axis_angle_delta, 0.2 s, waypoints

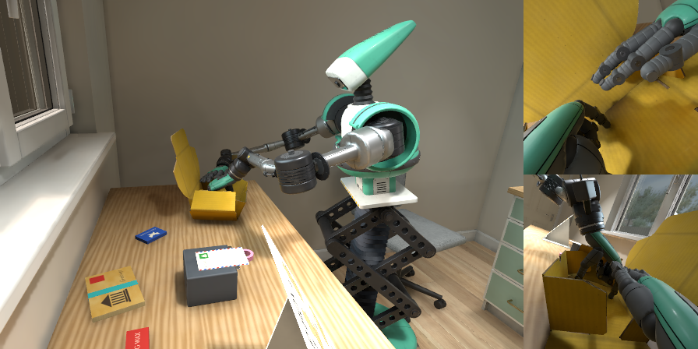R 549 -100 24, -13 62 -78, 31 77 56, 28, tips 55 104 74, 26 141 100, 4 153 102, -18 145 96, -39 124 84. L 547 20 17, 0 -1 -100, -100 7 0, 47, tips 14 -5 124, 14 -90 125, 6 -44 68, -10 -41 60, -21 -40 55. Base. Camera 413 1108 495, -1 -95 -31, -100 0 5

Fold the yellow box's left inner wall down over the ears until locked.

right position: -1.5 0.4 -0.5; rotation: 0.00 1.00 0.00 5.5; gripper: 2.9; index: 0.0 0.3 -0.5; middle: 0.0 0.0 0.0; ring: 0.0 0.0 0.0; little: 0.0 -0.3 0.3
left position: -0.1 0.2 -1.2; rotation: 0.63 0.75 0.22 0.7; gripper: 4.6; thumb: 0.1 -0.1 0.0; index: 0.0 0.2 0.0; middle: 0.0 0.0 0.2; ring: 0.0 0.0 0.2; little: 0.0 0.1 0.2
base: 0.0 0.0 0.0
